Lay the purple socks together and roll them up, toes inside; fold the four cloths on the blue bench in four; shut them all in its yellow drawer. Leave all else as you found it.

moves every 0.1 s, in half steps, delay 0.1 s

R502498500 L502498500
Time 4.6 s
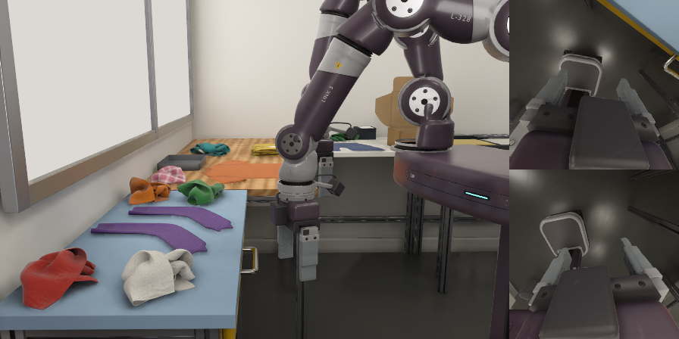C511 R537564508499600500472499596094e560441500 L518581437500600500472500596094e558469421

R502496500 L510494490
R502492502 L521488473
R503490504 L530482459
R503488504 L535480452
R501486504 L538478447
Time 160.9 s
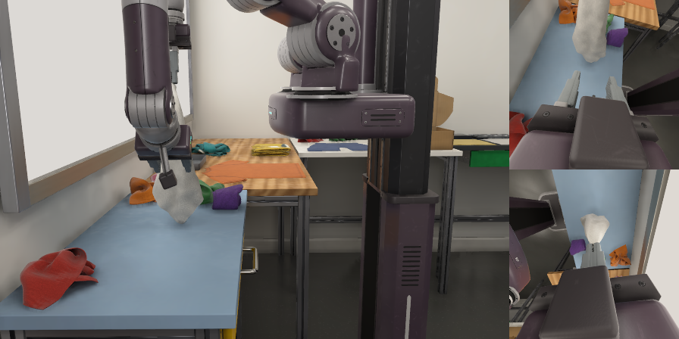C511 R451497513501599486400500493002e509406539 L458539466498556583600500502050e468439421

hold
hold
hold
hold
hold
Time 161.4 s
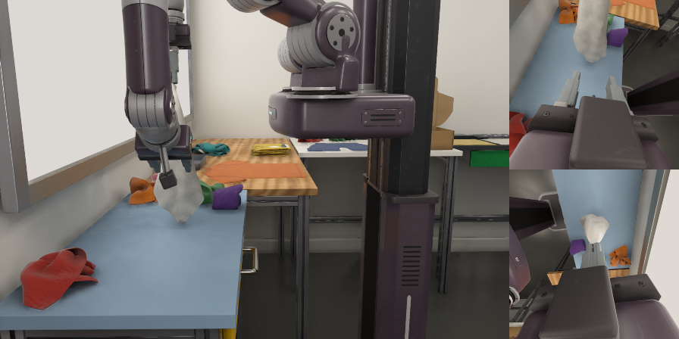C511 R451497513501599486400500493002e509406539 L458539466498556583600500502050e468439421

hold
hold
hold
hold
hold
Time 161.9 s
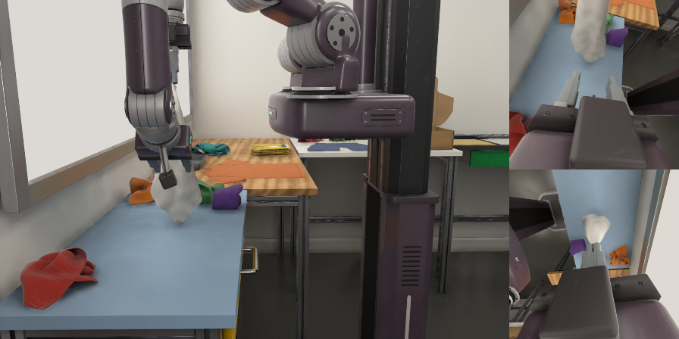C511 R451497513501599486400500493002e509406539 L458539466498556583600500502050e468439421

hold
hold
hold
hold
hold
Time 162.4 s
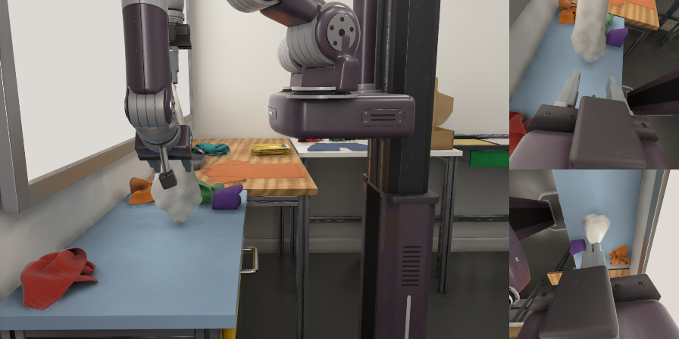C511 R451497513501599486400500493002e509406539 L458539466498556583600500502050e468439421

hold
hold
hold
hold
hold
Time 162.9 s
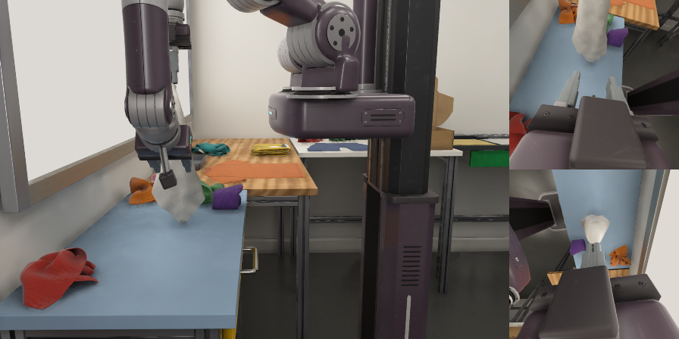C511 R451497513501599486400500493002e509406539 L458539466498556583600500502050e468439421

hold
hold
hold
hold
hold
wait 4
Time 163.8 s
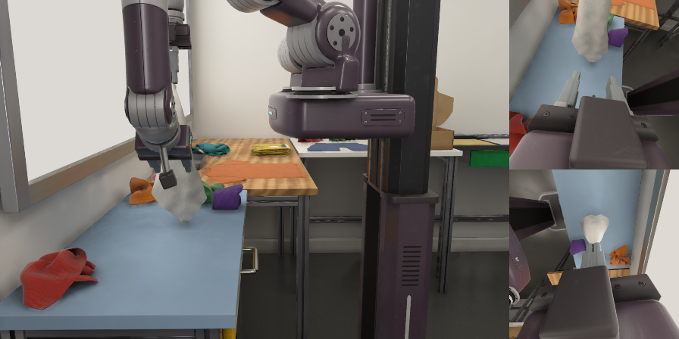C511 R451497513501599486400500493002e509406539 L458539466498556583600500502050e468439421

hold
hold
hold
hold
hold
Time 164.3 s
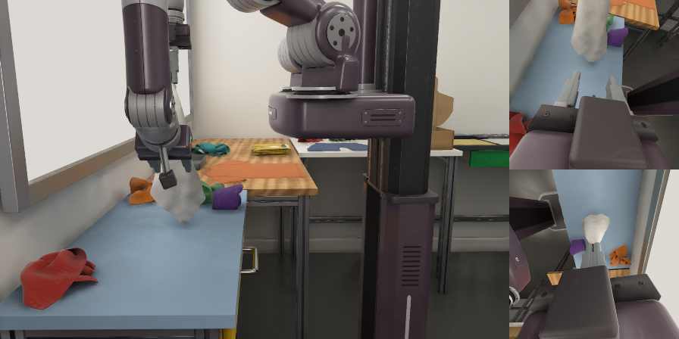C511 R451497513501599486400500493002e509406539 L458539466498556583600500502050e468439421

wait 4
R502498500500506500500
R504498500500516500500
R504498500500524500500
R504498502500530500500
R504498502500532500500
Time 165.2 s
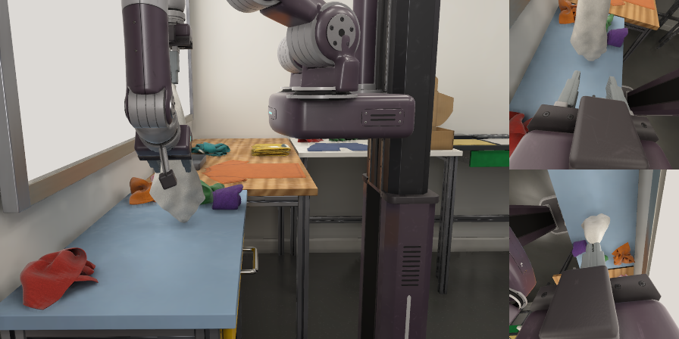C511 R451497513499599486400500504002e509406539 L458539466498556583600500502050e468439421

R504500500500532500500
R502500500502530498500
R502498500502530498500
R502498500500532500500
R504498502500532500500
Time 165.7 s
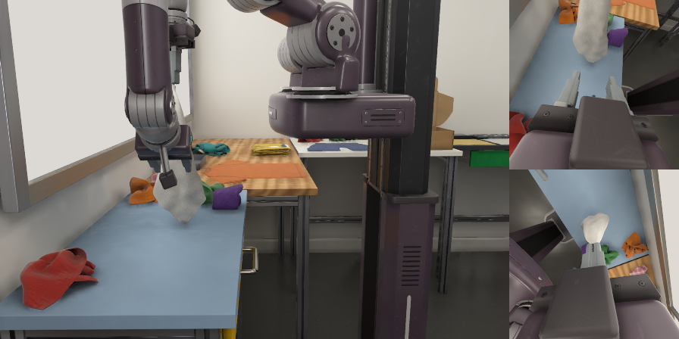C511 R451497512496599488407501536002e511405539 L458539466498556583600500502050e468439421

R504498502500532500500
R504498500500532500500
R504498500500532500500
R504498502502530500500
R504498502502530500500
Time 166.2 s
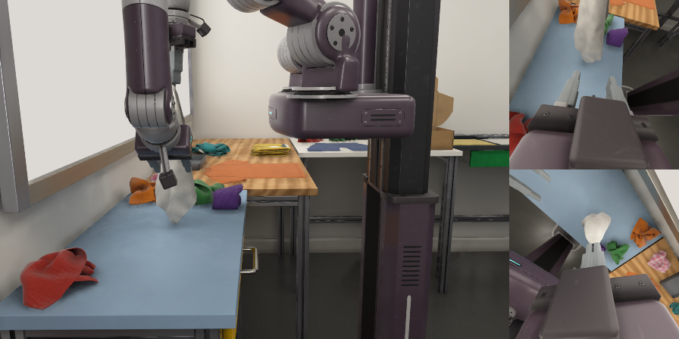C511 R452497512493599490422501562002e513405539 L458539466498556583600500502050e468439421

R502498500500532500500
R502500500500532500500
R504500500500530500500
R504498500500530500500
R504498502500532500500
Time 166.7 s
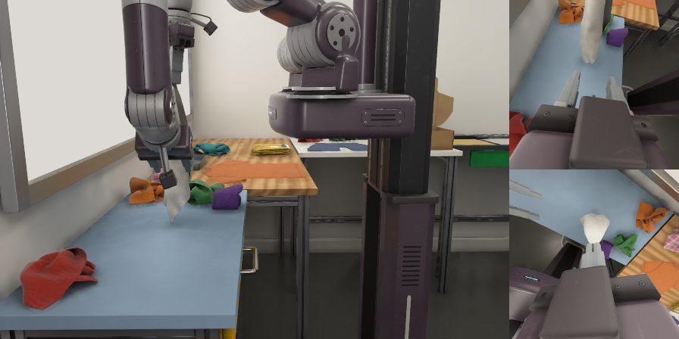C511 R452497512491599492441501581002e513405538 L458539466498556583600500502050e468439421

R504498502500532500500
R504498500502530498500
R504498500502530498500
R502500500500532500500
R502500500500532500500
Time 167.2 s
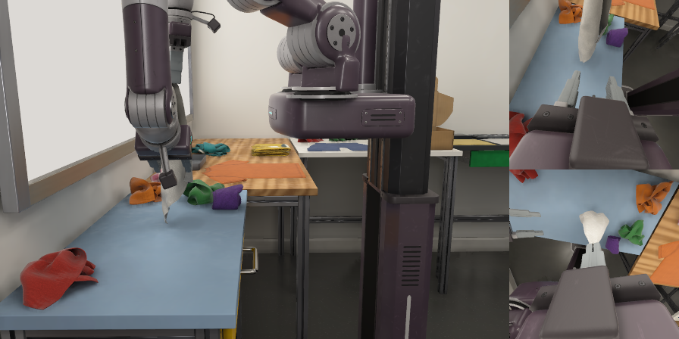C511 R453497511490599496470500595002e513405537 L458539466498556583600500502050e468439421

R504498502500530500500
R504498502500524500500
R502498500500516500500
R502498500500508500500
R502498502
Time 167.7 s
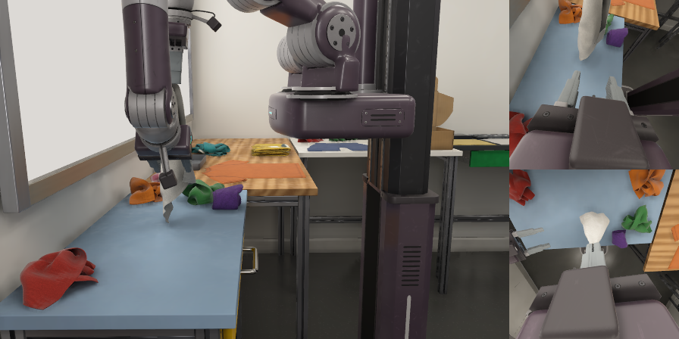C511 R453497511490599499492500600002e513405537 L458539466498556583600500502050e468439421

hold
hold
hold
hold
hold
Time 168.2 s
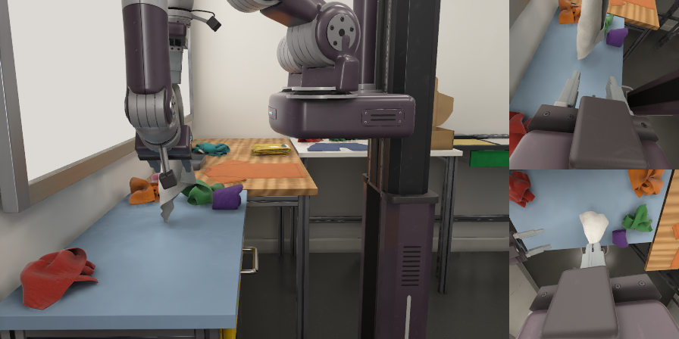C511 R453497511490599499492500600002e513405537 L458539466498556583600500502050e468439421

hold
hold
hold
R502498494498508502500e492490494 L502500486494498500494
R502500484498518502500 L502502470486496498500
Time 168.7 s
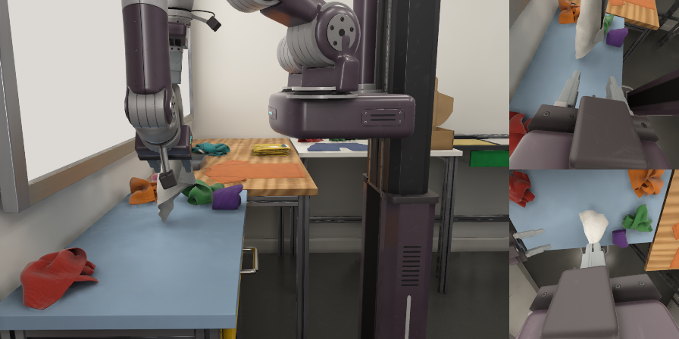C511 R453497511489599499495501600002e513404537 L458539465498557582600500503049e469438421

R502502474496524502500 L499504456478492498500
R502502468492528502500 L499506448474490498494
R499498466492532502500 L501504444472490496500
R499500466492532502500 L501504446472490496494
R499500466492530502500 L499506450472490496500
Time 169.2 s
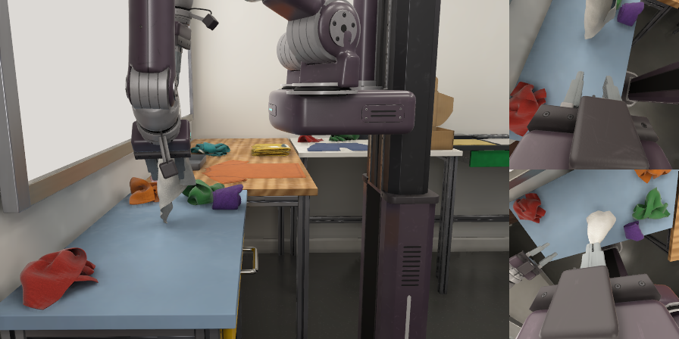C511 R452497502487599497522506597002e511404533 L458541451492574566599500512032e475430418

R500500468492530502500 L499506458472492496494
R500500468492530502500 L498508468472492494500
R502500468492530502500 L498508480472490492500
R500500468492530502500 L496510488472490492500
R500502468494530502500 L496510490472490494500
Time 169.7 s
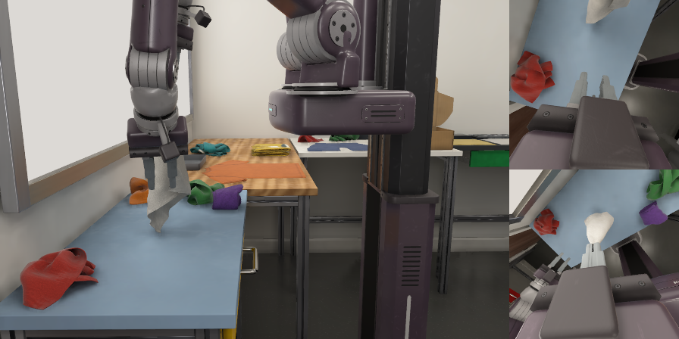C511 R451498492484599494548513587002e510405530 L456544442492589545598499521026e476425423

R502502468494530502500 L494510490472490494500
R501500466492530504500 L494512492472490492500
R499500466492530502500 L496512492472492492500
R500500468492530502500 L496510492474492492500
R500498474494524502500 L498506494478492494500
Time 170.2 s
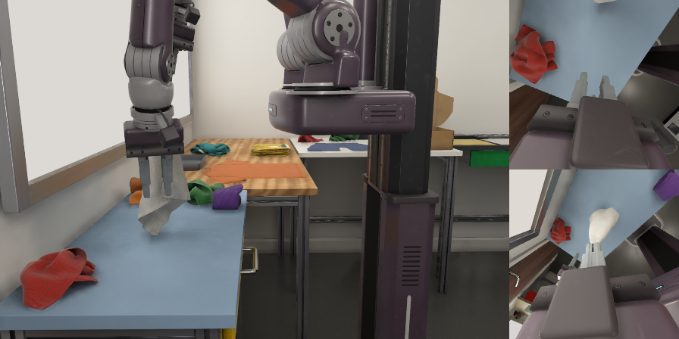C511 R451498483481598493571519568002e508407525 L454547439495598521595499530026e474424432

R502500484496516502500 L498504498484494496500
R502498494 L500502500
R502498500498502500500
hold
hold
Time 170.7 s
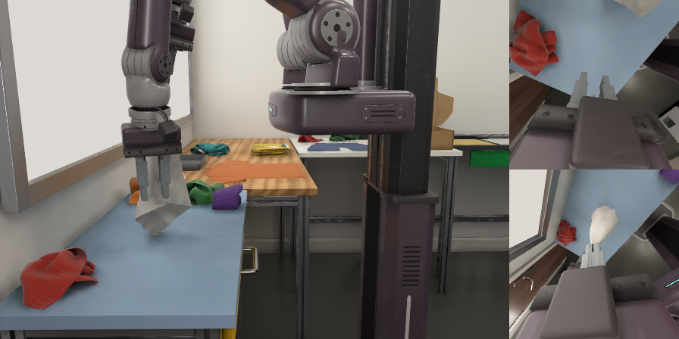C511 R451498480480598493575520562002e508408524 L454548439496599514595499533026e473424435

hold
hold
R502498504
L502498504
R504498504
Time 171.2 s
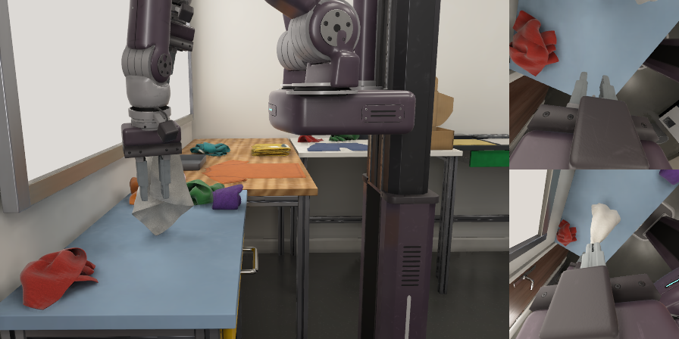C511 R451498480480598493575520563002e508408524 L454548439496599514595499532026e473424435

hold
hold
hold
hold
hold
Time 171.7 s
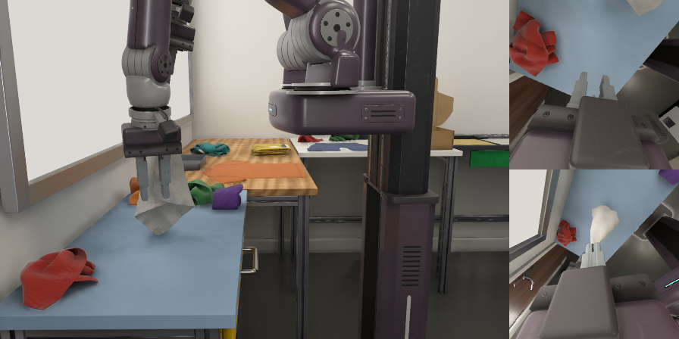C511 R451498480480598493575520563002e508408524 L454548439496599514595499533026e473424435

hold
hold
R502514506500502498500
R502532510502504494500
R502548516502506490500 L502498502
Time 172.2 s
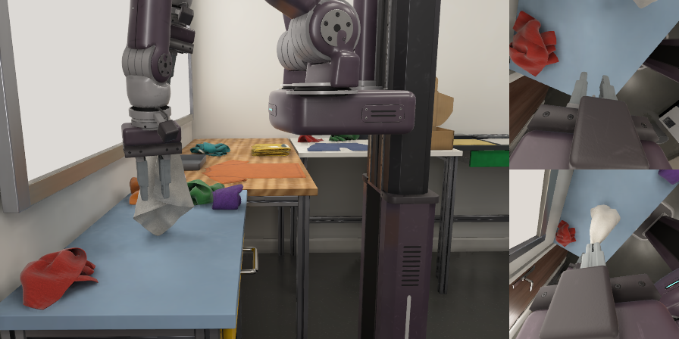C511 R451502481482598494577518562002e506409523 L454548439496599514595499533026e473424435

R502554524502506490500
R503552534500504492500
R505548544500502496500
R505544548502502498500
R505544548502502498500
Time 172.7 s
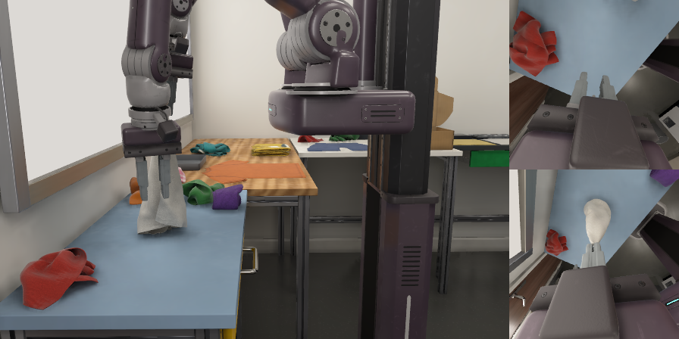C511 R451516490489599495580512559002e500413523 L454548439496599514595499532026e473424435

R503544548502502496500
R503544548
R503544548502502498500
R505544548502502496500
R505544548
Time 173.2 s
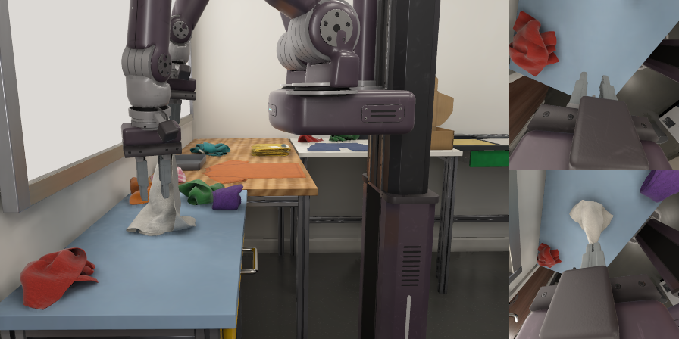C511 R451528502492600497581509558002e495416525 L454548439496599514595499532026e473424435

R503544548502500498500
R505544548502502496500
R503544546
R503544546502502498500
R503544548502502498500
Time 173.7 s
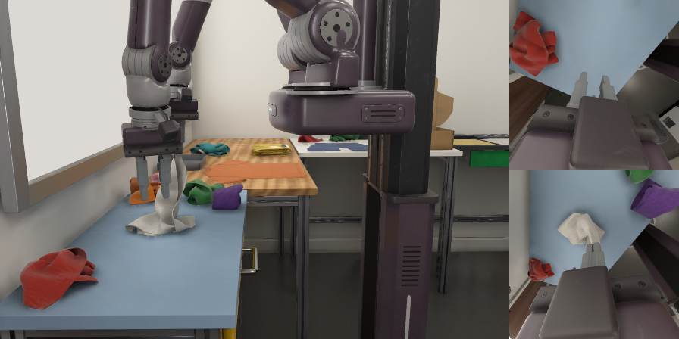C511 R451541514495600498582505557002e488423528 L454548439496599514595499533026e473424435

R505544548502502496500
R505544546
R505544546502500498500
R503542544502502498500
R503532536502502498500
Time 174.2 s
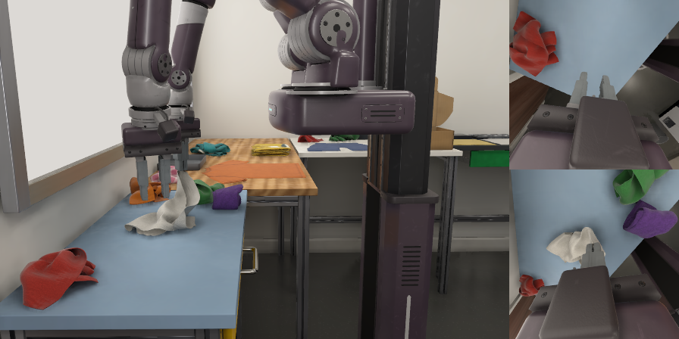C511 R451555528499600499583502556002e478433534 L454548439496599514595499533026e473423435

R504522526
R502510514502500500500
hold
hold
hold
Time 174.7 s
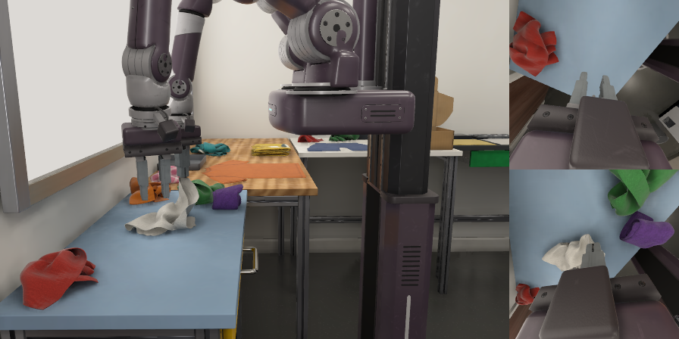C511 R452558532499600500583500556002e476435536 L454548439496599514595499533026e473423435

hold
hold
R500500498
hold
R502498500
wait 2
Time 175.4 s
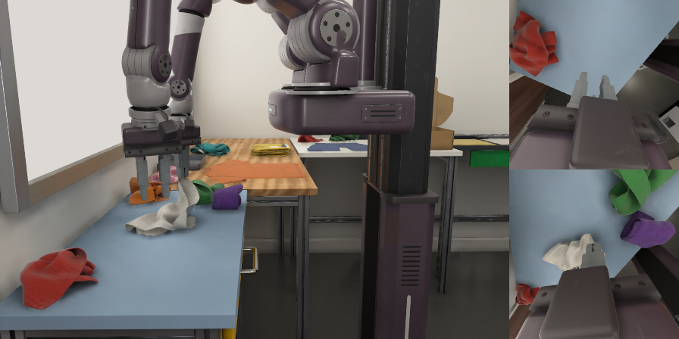C511 R452558531499600500583500556002e476435536 L454548439496599514595499532026e473423435

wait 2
L502500504500502500540
L498504520500504500540
L495512538500508502540
L491518556498514502515
L487520570500518500500
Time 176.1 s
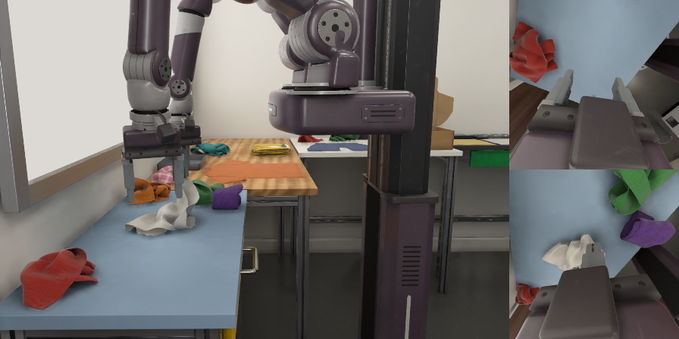C511 R452558531499600500583500556002e476435536 L452551447496599513596500526080e470426441

L485522574500518500500
L485522574500518502500
L483522574500518502500
L483522574502518500500
L483522574502518500500
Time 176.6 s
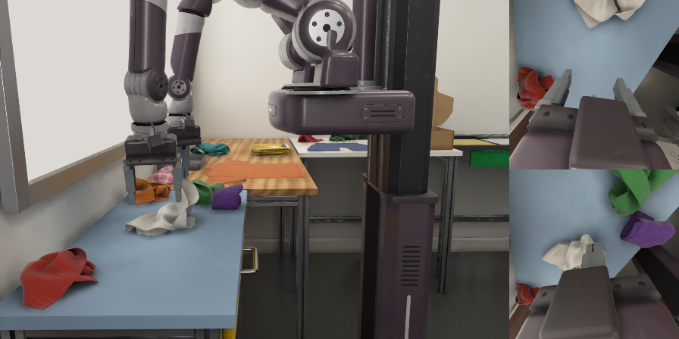C511 R452558531499600500583500556002e476435536 L449557465499599513599500511080e465431454

L485520572500518502500
L487516558500514502500
L491510540502510502500
L494504520
hold
